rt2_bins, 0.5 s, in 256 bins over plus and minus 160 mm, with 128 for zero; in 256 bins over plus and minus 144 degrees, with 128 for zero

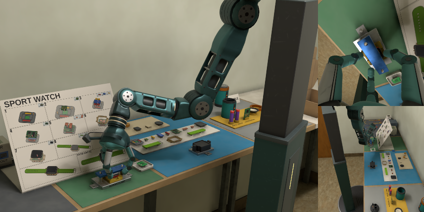R 310 364 43, 0 0 -100, 24 -97 0, 54, tips 0 -31 152, 37 22 153, -27 16 152. Base. Camera -474 1323 694, 51 -80 -32, -83 -56 5

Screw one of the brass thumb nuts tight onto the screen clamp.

0 128 127 132 128 128 128 162 128 127 128 123 125 128 129 128 128 128 128 128
